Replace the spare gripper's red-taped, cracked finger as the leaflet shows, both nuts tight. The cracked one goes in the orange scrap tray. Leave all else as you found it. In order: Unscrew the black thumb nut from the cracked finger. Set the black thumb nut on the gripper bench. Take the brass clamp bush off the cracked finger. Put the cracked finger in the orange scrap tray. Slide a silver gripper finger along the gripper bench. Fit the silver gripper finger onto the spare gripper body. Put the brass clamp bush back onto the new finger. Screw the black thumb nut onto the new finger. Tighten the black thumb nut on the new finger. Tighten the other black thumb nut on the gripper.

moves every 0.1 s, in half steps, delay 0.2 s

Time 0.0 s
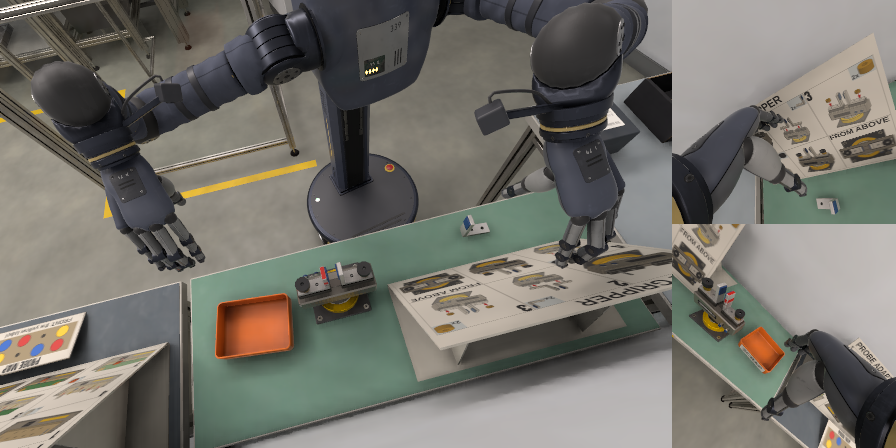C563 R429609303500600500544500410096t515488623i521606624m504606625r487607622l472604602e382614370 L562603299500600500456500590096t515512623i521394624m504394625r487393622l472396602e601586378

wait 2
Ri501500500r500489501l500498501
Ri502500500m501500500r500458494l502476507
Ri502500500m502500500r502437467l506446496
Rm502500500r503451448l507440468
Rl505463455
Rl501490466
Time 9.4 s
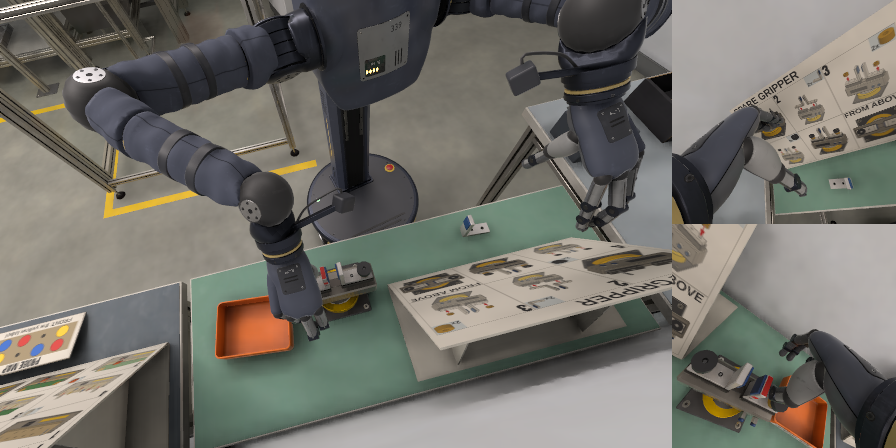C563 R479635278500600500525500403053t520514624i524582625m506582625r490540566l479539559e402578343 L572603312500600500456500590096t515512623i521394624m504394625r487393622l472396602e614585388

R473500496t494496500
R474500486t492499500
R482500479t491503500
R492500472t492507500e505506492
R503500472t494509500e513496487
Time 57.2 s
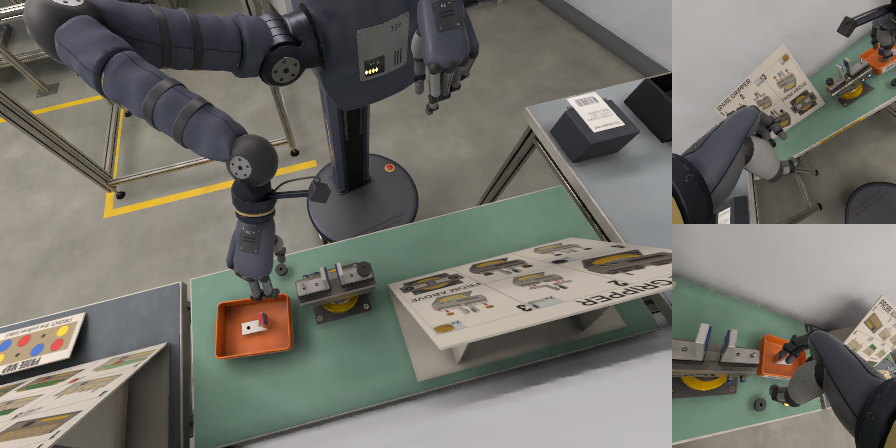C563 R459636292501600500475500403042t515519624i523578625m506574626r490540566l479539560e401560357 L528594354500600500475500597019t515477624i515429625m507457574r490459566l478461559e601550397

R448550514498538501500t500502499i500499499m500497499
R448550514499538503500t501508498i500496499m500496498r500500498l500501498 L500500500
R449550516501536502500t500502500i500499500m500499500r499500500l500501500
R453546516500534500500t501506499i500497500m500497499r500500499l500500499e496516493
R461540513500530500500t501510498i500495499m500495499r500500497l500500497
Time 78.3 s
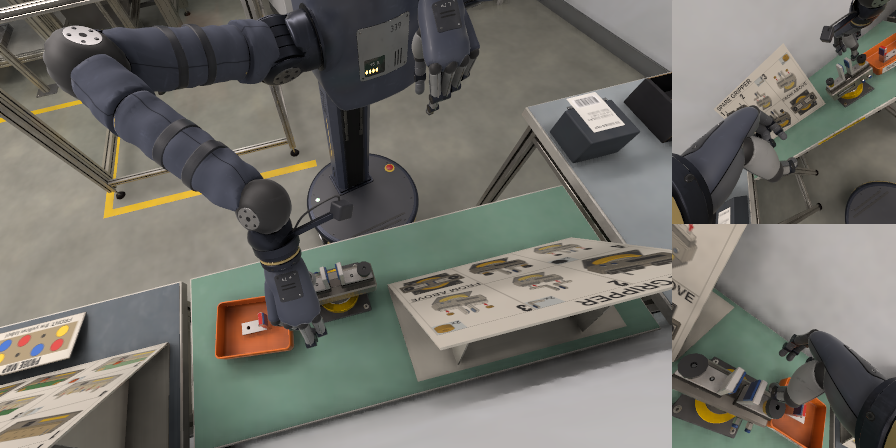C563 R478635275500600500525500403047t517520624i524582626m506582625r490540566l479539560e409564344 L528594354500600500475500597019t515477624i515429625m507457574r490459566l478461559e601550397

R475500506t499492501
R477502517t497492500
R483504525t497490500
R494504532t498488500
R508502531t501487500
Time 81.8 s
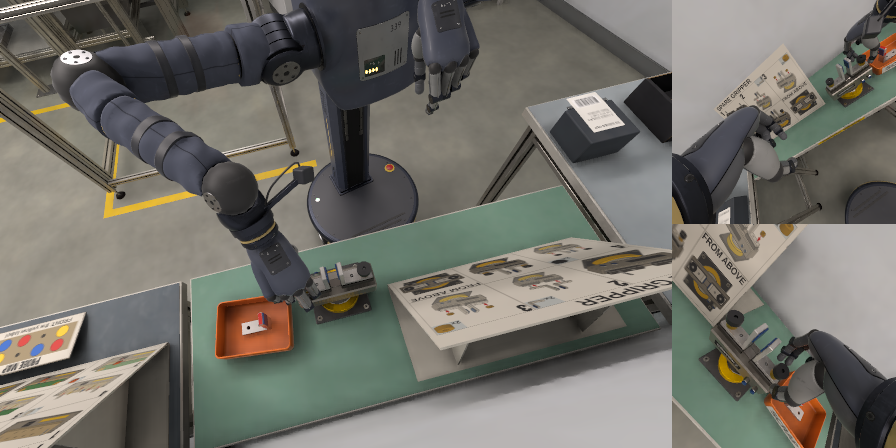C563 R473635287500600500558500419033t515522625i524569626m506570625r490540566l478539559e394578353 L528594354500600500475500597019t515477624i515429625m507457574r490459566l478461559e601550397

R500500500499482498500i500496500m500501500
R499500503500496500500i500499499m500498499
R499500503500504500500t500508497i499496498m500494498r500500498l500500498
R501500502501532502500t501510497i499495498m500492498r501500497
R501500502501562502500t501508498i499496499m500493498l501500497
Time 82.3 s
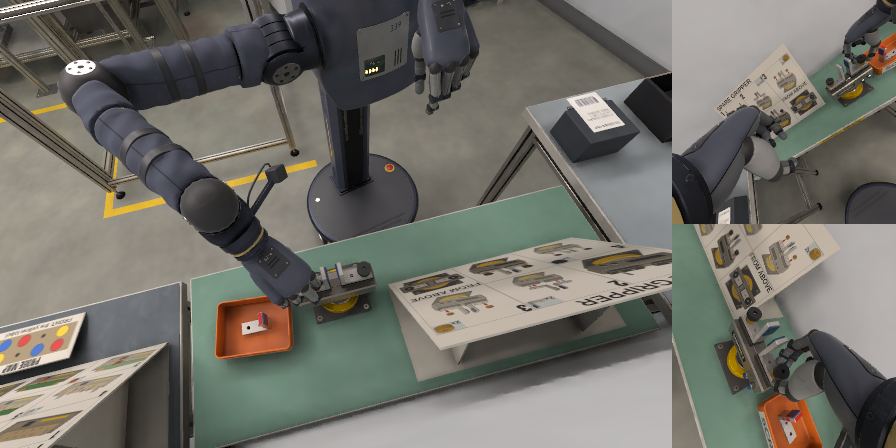C563 R473635287501600500578499438021t515529625i524564625m506567625r490540566l479539560e393582353 L528594354500600500475500597019t515477624i515429625m507457574r490459566l478461559e601550397

R501500502500576500500t501510497i499495499m500492497r500500497l501501497e515462498
R501500502500580500500t501512497i499494499m500491497r500500497e521476484
R501500502500584500500t501514496i499493498m499490497r500500497l500500498e532476472
R500500500500590500500t502515495i499492497m499489496r500500497l500500498
R502500499501598502500t502516495l500500498e576428456
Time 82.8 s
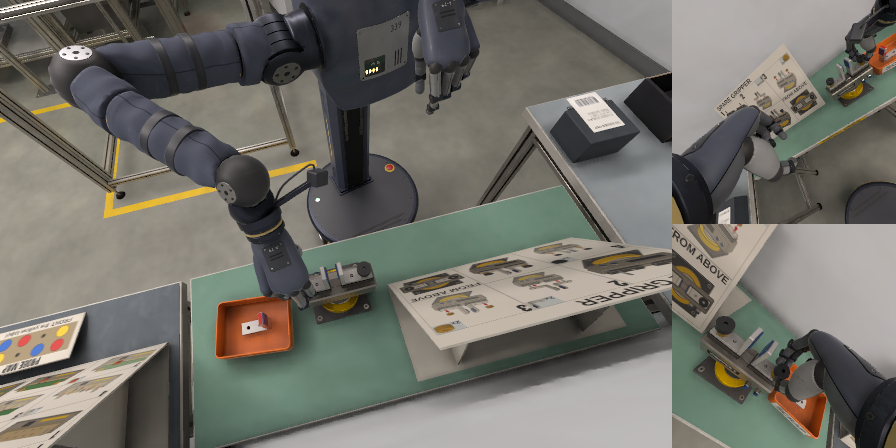C563 R473635287501600500530500405018t515531624i524563625m507566625r490540561l479540555e395576352 L528594354500600500475500597019t515477624i515429625m507457574r490459566l478461559e601550397

R503500501501602502500i499492498r500501497l500501498
R503500501500598500500t500516495l500501498
R501498502500564500500
R501498502500526500500t500513496i499494498m500491497
R499500503500500500500t501505499i499498499m500497499
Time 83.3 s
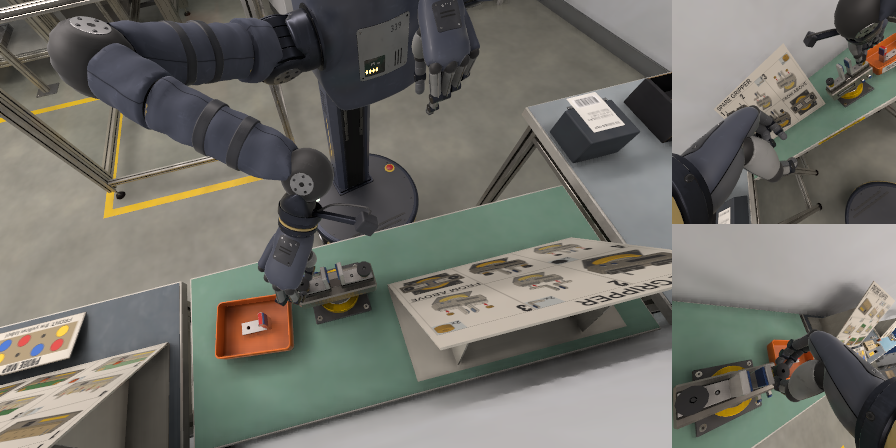C563 R474635287500600500447500415018t516531624i524563625m506565625r490541557l478541552e415561341 L528594354500600500475500597019t515477624i515429625m507457574r490459566l478461559e601550397

R499500503500486500500t501499500i500501500m500501500r500500501l500500501
R499500503500454500500t500498500i500502500m500502500
R499500503502422499500t500497500i500503500m500503500
R497500502502404499500t500496500i500503500m500503500
R497500502500402500500t500497500
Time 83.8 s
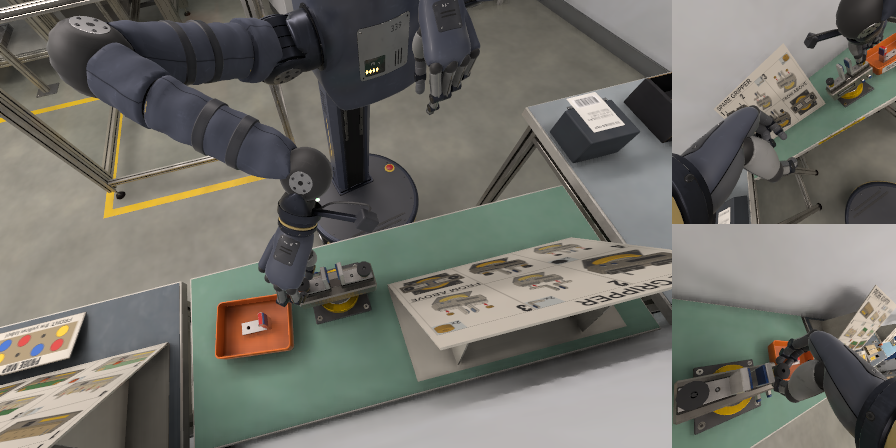C563 R474635287500600500463500407022t516529624i524565625m506568626r491541558l478541553e415561342 L528594354500600500475500597019t515477624i515429625m507457574r490459566l478461559e601550397

R498500501497406499500i500501500
R500498500499412498500t499500500i499500500m500498499r500500502l500499502e446576530
R500498500500414500500t499504500i499496500m500494499r499500508l501498507
R499500498498416501500m500495500
R499498498497428499500i500496500m500501500r500500505
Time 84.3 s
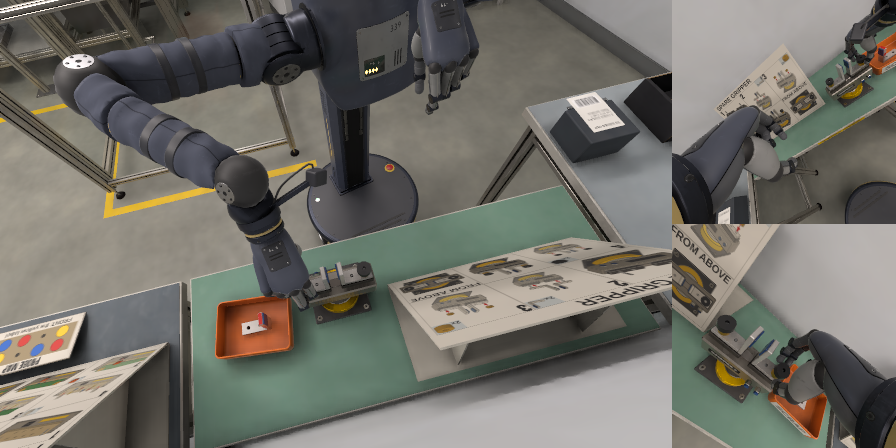C563 R473635287500600501546501411027t516526624i524568625m506569625r491540560l478540554e395579351 L528594354500600500475500597019t515477624i515429625m507457574r490459566l478461559e601550397

R498498501499458498500t500499500i500499500m501500500
R499500503500494500500t500507499i500496499m500496499r500500499l500501499
R501500502500536500500t501511497i499494498m500493498r500500497l500500497
R501500502500568500500t501508498i499496498m500495498l501500497e506484498
R501500502500582500500t502509498i499495499m500495498r500500497l501500497
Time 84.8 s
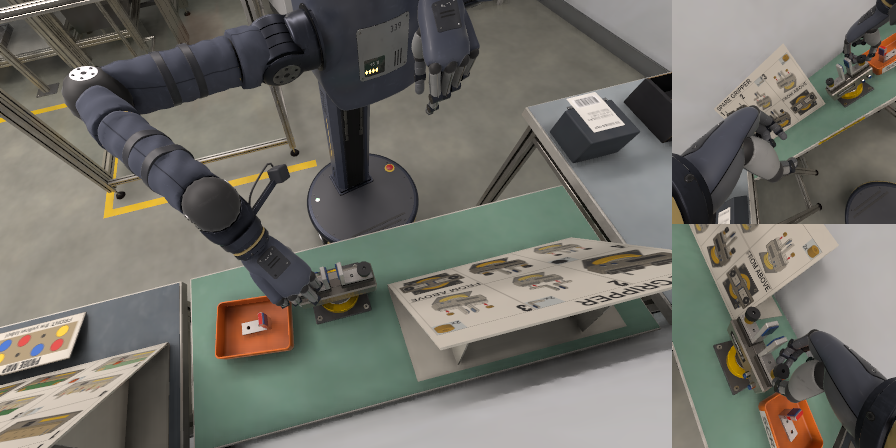C563 R473635287500600500574500433020t515530624i524565625m506566625r490540565l479539559e392584353 L528594354500600500475500597019t515477624i515429625m507457574r490459566l478461559e601550397

R503500501501584502500t502510497i499494499m500493498r500500497l501501497e527462478
R503500501501588502500t502512496i499492498m500492497r500500497
R502500499500594500500t502514495m499491496r500500497l500500498
R502500499498600501500t502516495i499491497m499490496r500500497l500500498
R502498499501602502500m500491497l500500498
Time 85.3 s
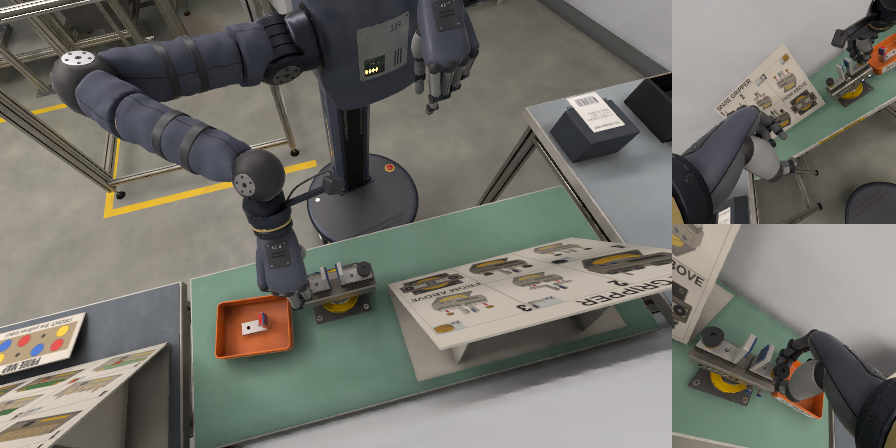C563 R473635287501600501508501400019t515531624i524564625m507566625r490540560l479540554e398576349 L528594354500600500475500597019t515477624i515429625m507457574r490459566l478461559e601550397

R502498499501588502500t501514496i498493498m500493498r500501498l500501498e587452459
R501498502498550501500t502516494i498492497m500492497
Rt502515495i498493498l500501499
Rt503512496i499494498m500493497r499501499l500501499
Rt502510497m500494498
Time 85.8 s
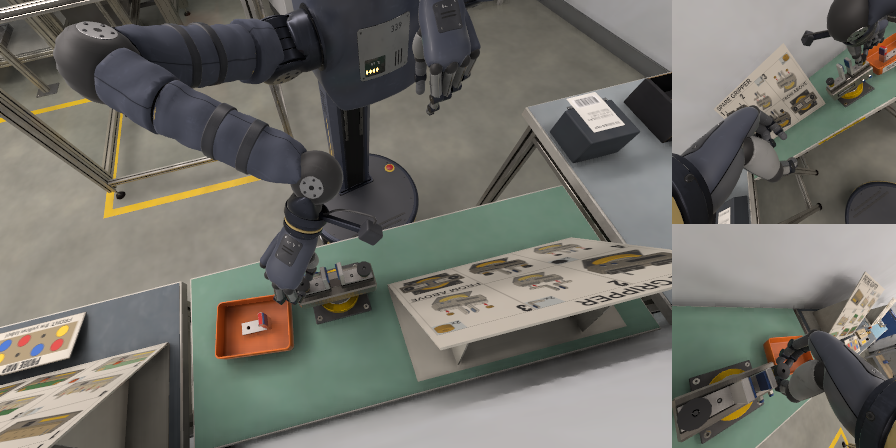C563 R474635287500600499443499418018t515531623i524564625m506566625r490541557l479541552e418561339 L528594353500600500475500597019t515477624i515429625m507457574r490459566l478461559e601550397

R500498500502498499500t500506499i499496499m500496499
R500498500502492499500t499501500i500499500m500499500r501500500
R501498502500474500500t499499500i500501500m500501500r501499501l500499501
R499500503500442500500t500498500i500502500m500503500
R499500503500414500500t500497500i500503500m500503500
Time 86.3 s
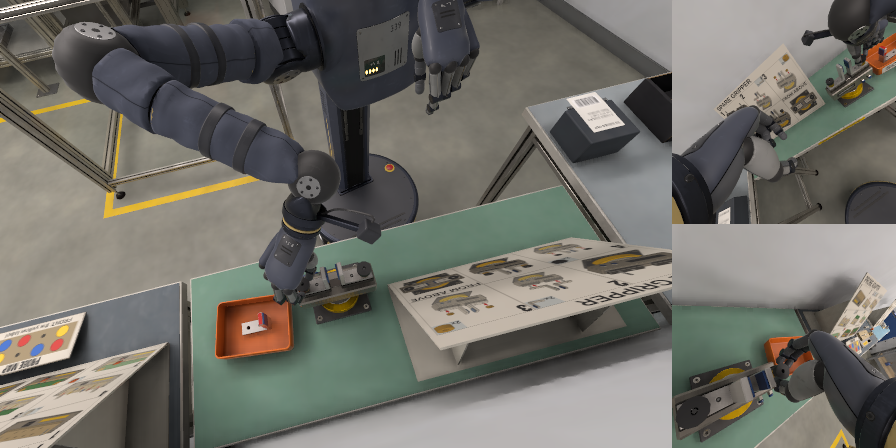C563 R474635287500600500447500415021t515530624i524565625m506566625r490541557l478541551e417561339 L528594354500600500475500597019t515477624i515429625m507457574r490459566l478461559e601550397

R498500504500402500500
R497500502499402498500t500497500i500502500r500500502l501500502
R498500501499406498500l500500503
R499500498500410500500t500504500i500495500m500495500r499500508l501499507
R499500498498414501500t500504500i500496500
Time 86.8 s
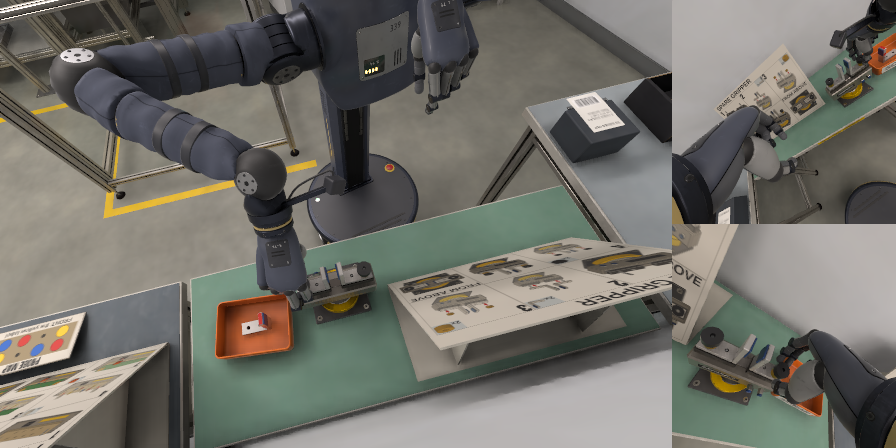C563 R473635287500600501523500403028t515526624i524568625m506569625r491541559l479540553e398575349 L528594354500600500475500597019t515477624i515429625m507457574r490459566l478461559e601550397

R499500498497418499500i500495500m500495500e485536507
R498500501499442498500i500499500m500499500
Rt500507498i499497499m500497498r500500499l500500499
R500500500500516500500t500514496i499493498m500493497r500500497l500500497
R501500502501554502500t500518494i498490497m500491496
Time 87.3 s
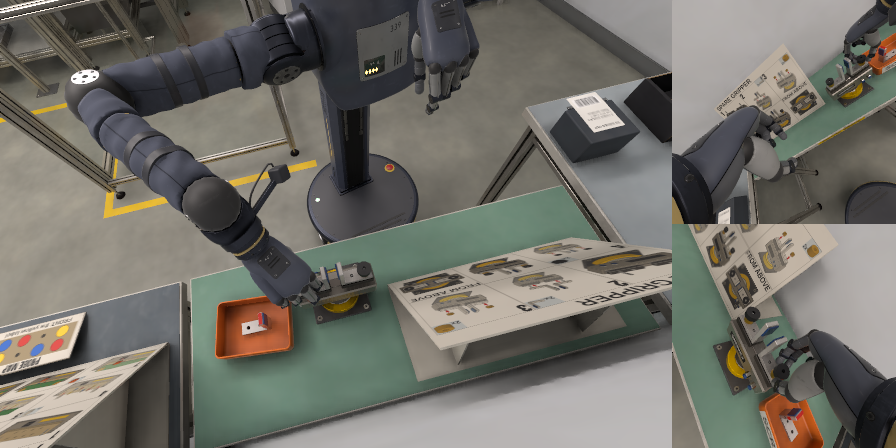C563 R473635287501600500577500437021t516529624i524565626m506566626r490540566l479539559e392586352 L528594354500600500475500597019t515477624i515429625m507457574r490459566l478461559e601550397

R501498502501576502500i499492498r500500497l501500497
R500498500498586501500t501511497i499494498m500493497r500500497e522462486
R500498500498590501500l501501498e535456473
R502498499500594500500t502512497m499492497r500500497l500500498
R502498499500600500500l500500498
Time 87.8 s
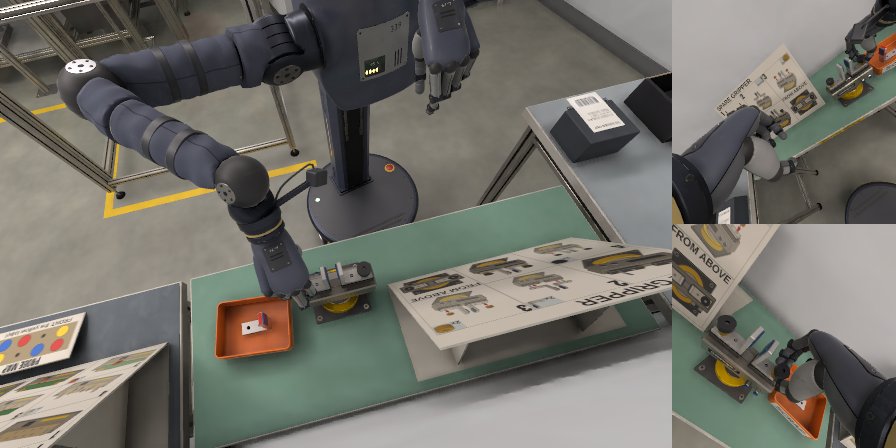C563 R473635287500600500531500405018t514531623i524563625m507566625r490540561l479540555e394581351 L528594354500600500475500597019t515477624i515429625m507457574r490459566l478461559e601550397

R500498500500602500500t502511497r500501497l500500498
R500498500500598500500m500492498l500501498
R500498500500566500500t503512497
Rr500501499l500501499
Rt505512497m499491497l500501499
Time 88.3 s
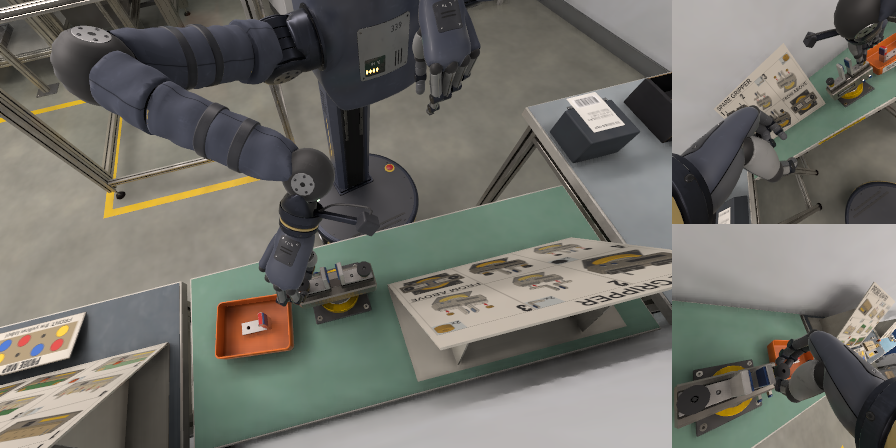C563 R474635287500600500448500415018t513531624i524563625m506566625r490541557l479540552e414563340 L528594354500600500475500597019t515477624i515429625m507457574r490459566l478461559e601550397

Rt505514496i499494499m499490496r500501499
Rt504512497i499495499m499492497
R499498503500496500500t501505499i499498499m500497499
R498498504500486500500t499499500i500501499m501501500r500499501
R498500504500456500500t500498500i500502500m501502500
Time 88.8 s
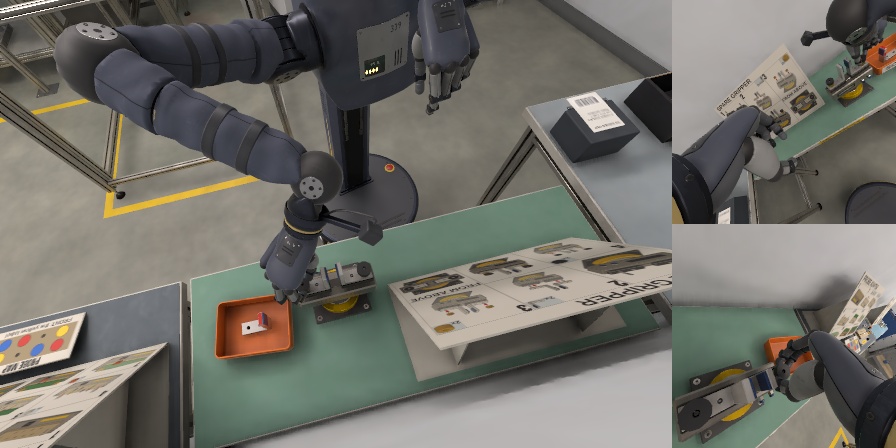C563 R474635286500600500444500417018t514531624i524562625m506566625r490542556l478542551e418561339 L528594354500600500475500597019t515477624i515429625m507457574r490459566l478461559e601550397

R497500502502422499500t500497500i500503500m500503500
R497500502502404499500t499496500i500503500m500504500
R498500504499400498500i500502500e410586545
R499500503499404498500i500501500m500501500
R500500500499408498500t502502500i499500500m500497499r500499504l500498504
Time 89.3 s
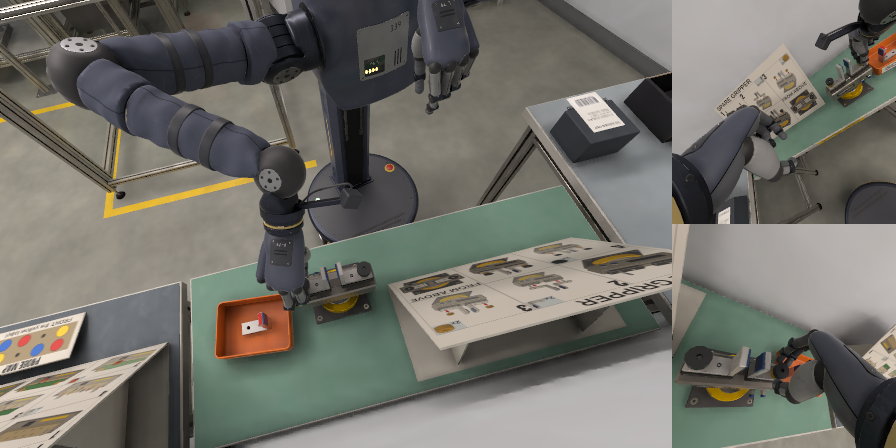C563 R473635287500600501498501400027t513527624i524567625m507570626r490541557l478542551e404569345 L528594354500600500475500597019t515477624i515429625m507457574r490459566l478461559e601550397

R500498500499412498500t502505500i499496500m500494499r500499509l501497509
R500498500499414498500
R499498498497428499500t501504500i500496500m499500500
R500500500497460499500i500499500m500499500
R499500503500500500500t500510497i499497499m500495498r500501498l500501498
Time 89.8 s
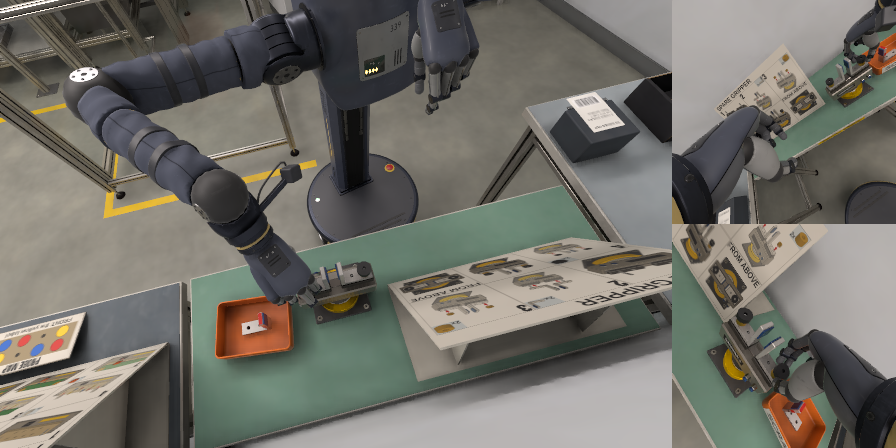C563 R473635287500600501571500430022t515529624i524565625m507567625r490540566l479538559e392585352 L528594354500600500475500597019t515477624i515429625m507457574r490459566l478461559e601550397

R501500502500542500500t500513496i499495499m500493498r500500497l501500497
R501500502500570500500t500509497i499496498m500495498l501500497e504486500
R500500500500582500500t501510497m499494498r500500497l501500497
R501500497500588500500t504511497i499496499m499492498e530458476
R501498497500594500500t505512496i499495499m499491497r499500497l500500498
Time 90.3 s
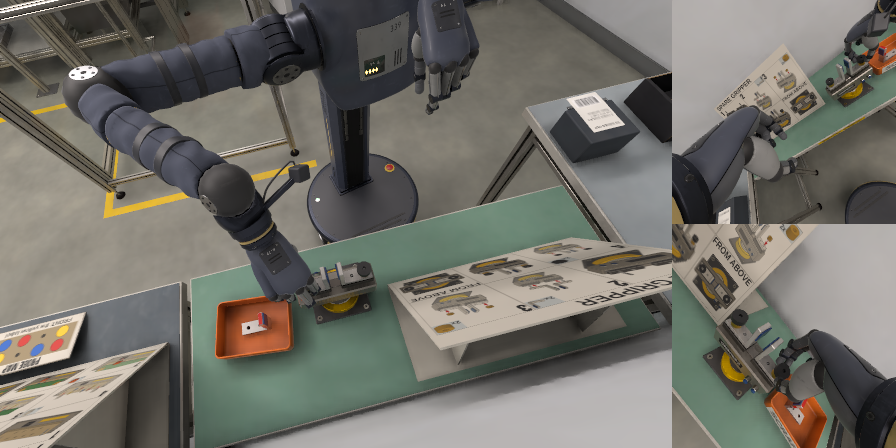C563 R473635287500600500552500415019t512532623i524564625m507568625r491540563l480539557e392584352 L528594354500600500475500597019t515477624i515429625m507457574r490459566l478461559e601550397

R501498497500598500500t506515495i499493498r499500497l500500498
R503500498500602500500t508516495i498492498l500500498
R503498498501604502500r500501497l500501498e599432451
R502498499500582500500t510517495
R500500500500542500500
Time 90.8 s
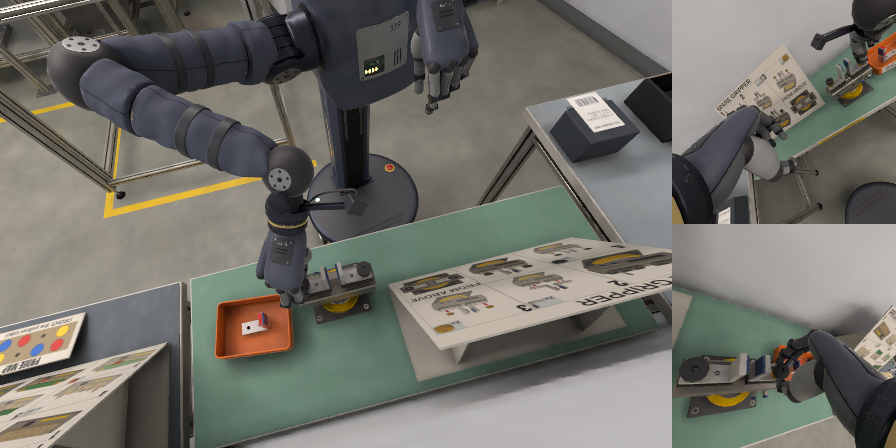C563 R473635287500600500468500405018t510532623i524564625m506566625r490540559l479539553e407568344 L528594354500600500475500597019t515477624i515429625m507457574r490459566l478461559e601550397

Rt510516495i499495498m500490496r500501499l500501499
hold
hold
R498500501501496502500t505508498i499497499m500495498
R498498501501482502500t499500500i499500500m499500500
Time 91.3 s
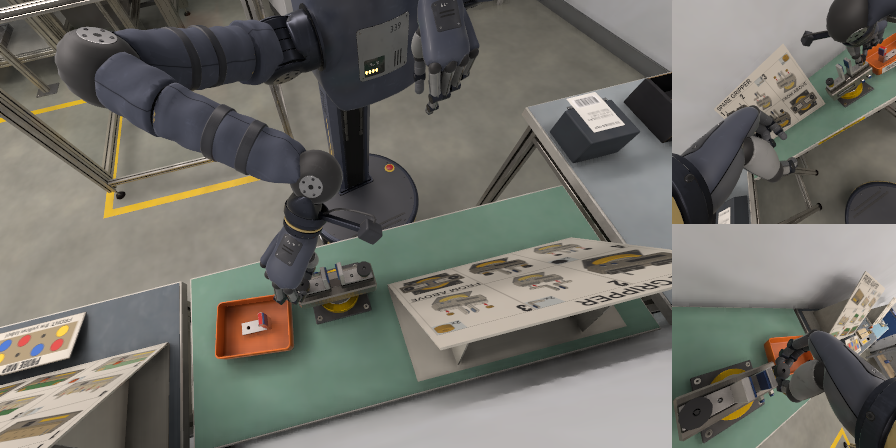C563 R474635287501600499444500417017t511532623i524562624m506567625r490542557l478541551e417562339 L528594354500600500475500597019t515477624i515429625m507457574r490459566l478461559e601550397

R497498502502446499500t500498500i500502500m500502500
R497500502502412499500t500497500i500503500m500503500
R495500503499396498500t500497500i500503500m500504500
R497498502499396498500t499501500i499500500m501500500e418570550
R501480502499426498500t501496500i499504500m500501500r500499502l500499502
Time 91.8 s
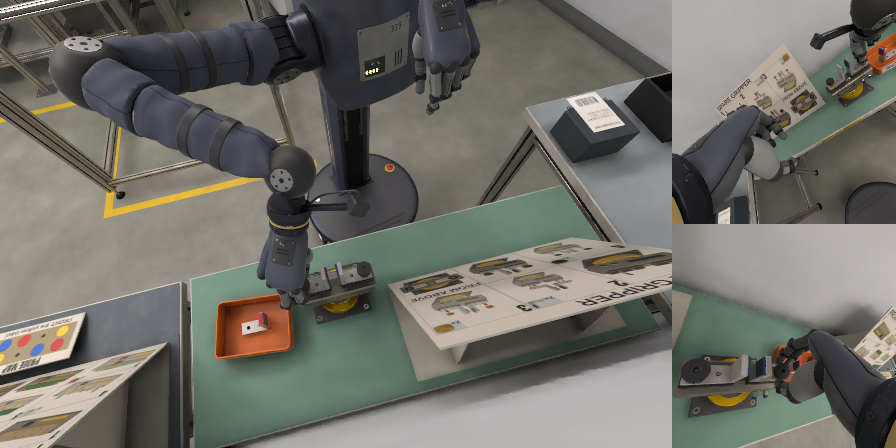C563 R473635287500600501486501401024t511529623i524566625m506570625r490542557l478541551e407568344 L528594354500600500475500597019t515477624i515429625m507457574r490459566l478461559e601550397

R506456501497462499500t503495500i500504500l500499503
R512436504498474501500i500504500m500501500r500499506l500499503
R519428507500468500500t502497501r500499504l501499506
R531430508500462500500t502498501
R545438512500462500500r500500502
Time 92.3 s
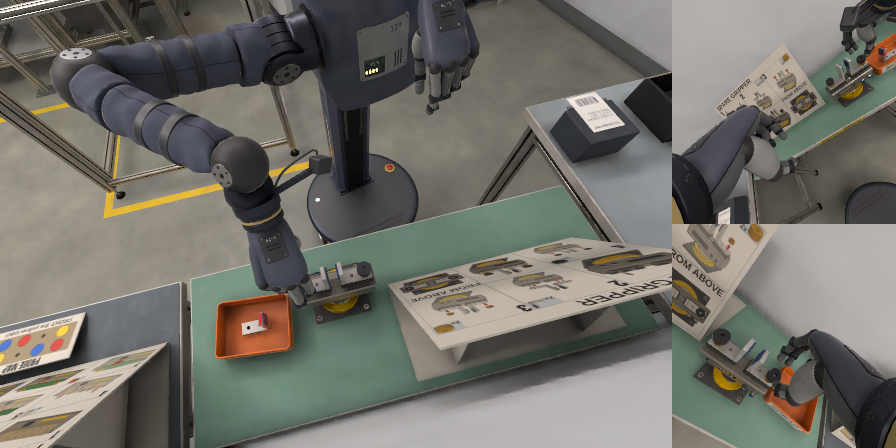C563 R475625287500600500537500407032t513524624i524571625m506571625r490540561l478540555e396576351 L528594354500600500475500597019t515477624i515429625m507457574r490459566l478461559e601550397

R562458515502462499500r500500502
R571478519502462499500r500500502l500500501
R571504519499462498500r500500502
R567526516499462498500
R554550513500462500500
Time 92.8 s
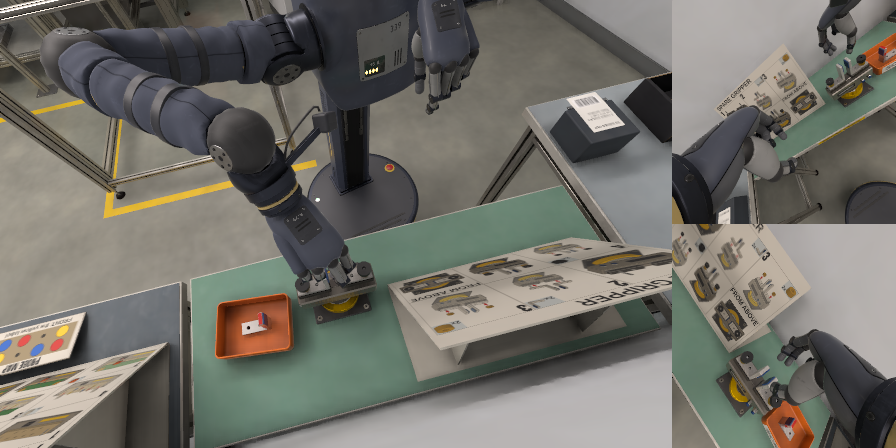C563 R487614291500600500564501423034t515522624i524572625m506571625r490540564l479539559e402567349 L528594354500600500475500597019t515477624i515429625m507457574r490459566l478461559e601550397

R540566510500464500500
R526570507501466497500
R512564504501470497500t500504500i500498500m500497500
R503552501499482498500t500505500i500490500m500495500
R500538500t500505500
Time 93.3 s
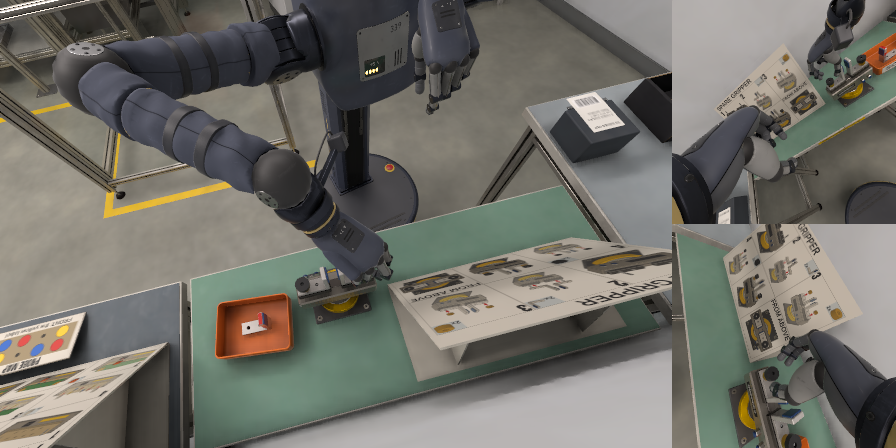C563 R501628294500600500588500452034t515522624i524572625m506571625r490540566l479539560e409569342 L528594354500600500475500597019t515477624i515429625m507457574r490459566l478461559e601550397

R501520502t500505500i500496500m500495500
Rt500504500i500501500m500495500
R498502501t500502500i499498500m500499500
Rt501509497i499495499m500497498r500501499l500500498
R498502501500502500500t502516495i499491498m500493497r500500497l501500497
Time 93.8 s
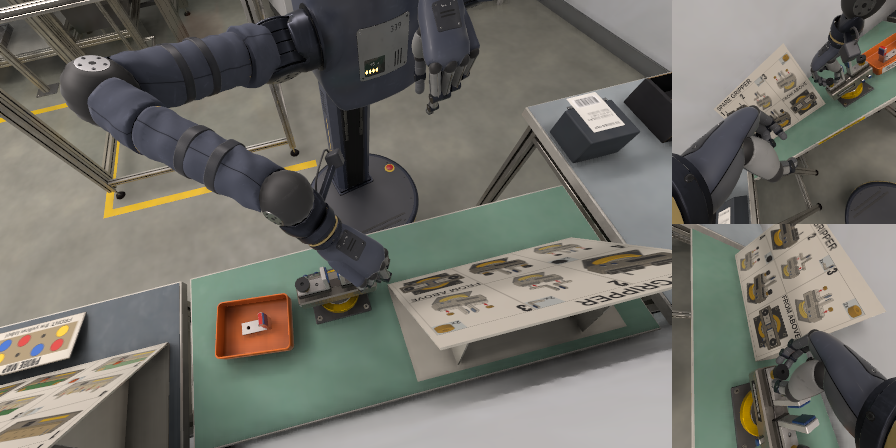C563 R501635294500600499590499457022t515528625i524565625m506565626r490540566l479539560e409572339 L528594354500600500475500597019t515477624i515429625m507457574r490459566l478461559e601550397

R500502500501526502500t502518494i499490497m500491496
R500500500501552502500r500500497l501501497
R501500502500568500500t501518495i498489497m499490497r500500497
R501500502500572500500t501511497i498493498m499493498r500500497l500500498e529460501
R500500500500574500500t502512496m499492497r500500497l500500498e530480488
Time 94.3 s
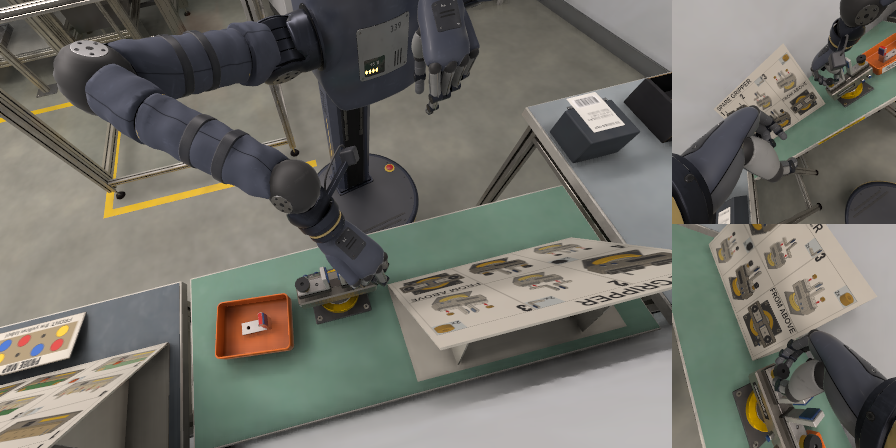C563 R501635294500600500581500441018t515531624i524563625m507565625r490540563l479539556e411567341 L528594354500600500475500597019t515477624i515429625m507457574r490459566l478461559e601550397

R499502498500582500500l500500498
R500500500500592500500t504515496i499492498m500491497r500501497l500501498
R500500500500576500500t503517495i499491497m500490497l500501498
R500500500500538500500t504518495i498490497
R498500501500508500500t502509498i499496499m500495498
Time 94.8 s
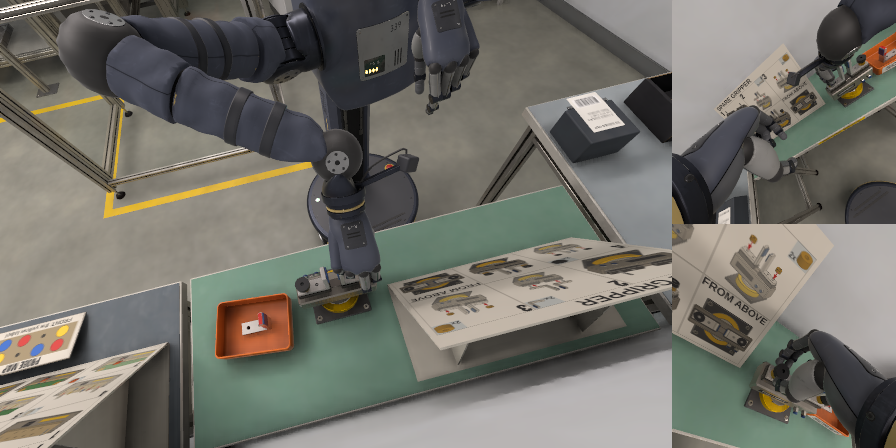C563 R502635294500600500521500402018t514531624i524563625m506565625r491540558l479540553e423557338 L528594354500600500475500597019t515477624i515429625m507457574r490459566l478461559e601550397

R497500502500494500500t501500500i500501500m499500500r500500501l500499501
R497500502501470502500t501498500i500502500m499501500e467520504
R497502502503438501500t501497500i500503500m500502500
R496500500502418499500t501496500i500504500m500503500
R496500500499416498500m500503500
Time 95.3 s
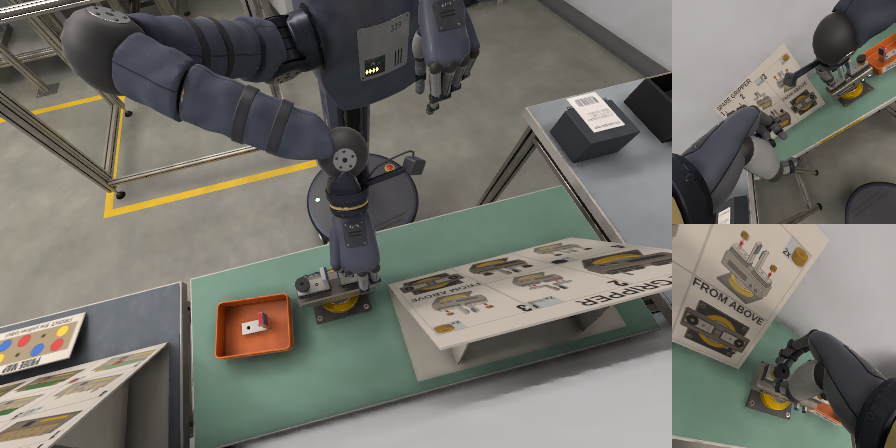C563 R502635294500600500520500402022t514529624i524565625m506567625r491541558l478540553e425557338 L528594354500600500475500597019t515477624i515429625m507457574r490459566l478461559e601550397

R498500501499418498500t501505500i499499500m500495500r499499508l501499507
R502498499500424500500t501505500i499499500m500495500
R502498499499428498500m501500500l500500505e474552493
R500498500499442498500i500498500m500499499
R497498499499470498500t501509498i499494499m500496498r500501498l500501499
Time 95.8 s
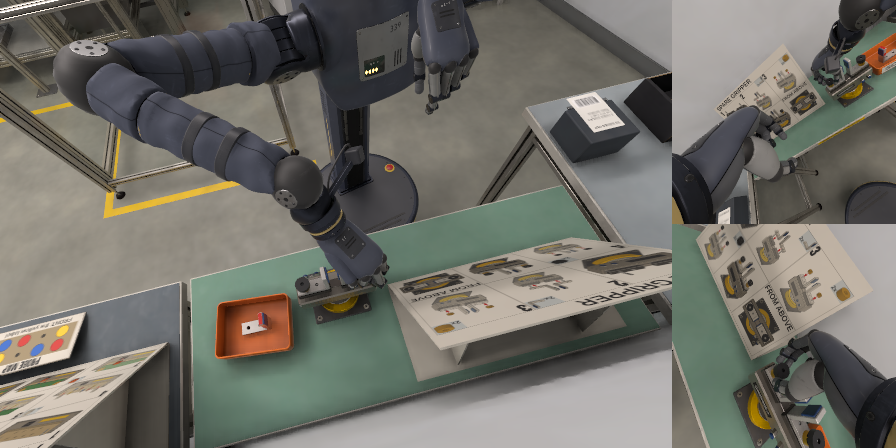C563 R501635294499600500580501440022t515530624i524567626m506566626r490540565l479539559e411567340 L528594354500600500475500597019t515477624i515429625m507457574r490459566l478461559e601550397

R500500500500508500500t501516495i499491498m500491497r500500497l501500497e494512499
R502500499500542500500t500512496i499494498m500493497l501500497
R503500501500562500500t500512496i499493498m500492498r500500497
R500498500500572500500r500500497l501500498e524460501
R500498500500578500500t503512497l500500498e529478489
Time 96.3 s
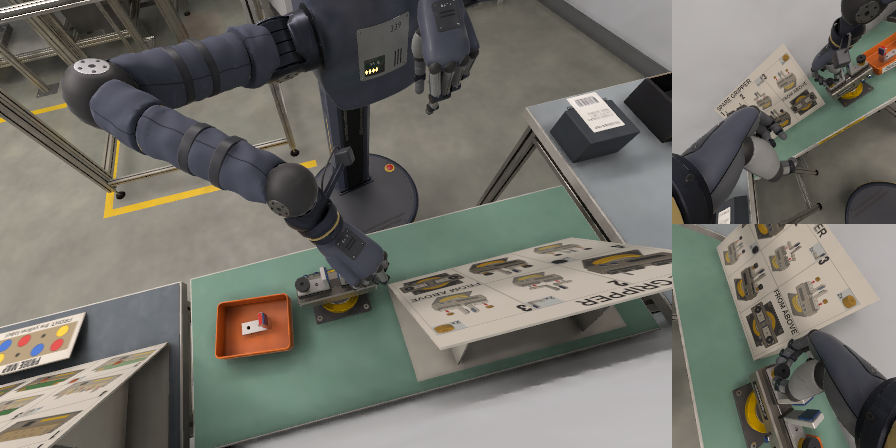C563 R501635294500600500580500440019t515531624i523564625m507566625r490540563l479539557e408573339 L528594354500600500475500597019t515477624i515429625m507457574r490459566l478461559e601550397

R501500497500582500500t504513497m499491497r500501497l500500498
R501500497500590500500t505514496i499494498m499489496l500501498e563464476
R499500498500584500500t506517494i499494498r500501497l500501498
R499500498500552500500t506518494i499493498m499488495l500501498
Rt507518494i499494498r500501498l500501498
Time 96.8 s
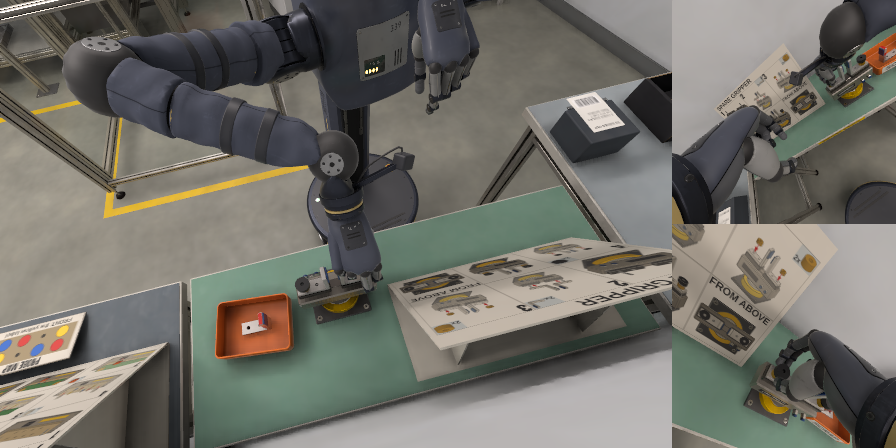C563 R502635294501600500519500402018t513532624i524562625m507566626r490541559l479540553e419564336 L528594354500600500475500597019t515477624i515429625m507457574r490459566l478461559e601550397

hold
Rt509518494r500501499l500501499
R497500499501498502500t505512497i499497499m499492497
R497500499501494502500t501503500i500499500m500498500
R496498500500480500500t499499500i500501500m500501500r500499501l500499501
